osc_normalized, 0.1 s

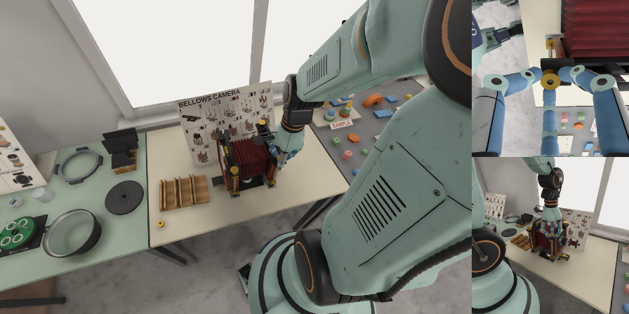R 276 -110 257, 0 0 -100, 73 -68 0, 22, tips 0 -20 147, 17 10 147, -16 8 146. Base. Camera 33 177 771, 50 -26 -83, -46 -89 0

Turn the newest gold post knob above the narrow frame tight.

[0.001, 0.003, 0.001, 0.000, -0.001, 0.314, 0.63, 0.000, 0.000, 0.000, 0.000, 0.000, 0.000, -0.007, 0.006, 0.000, 0.000, 0.000, 0.000]
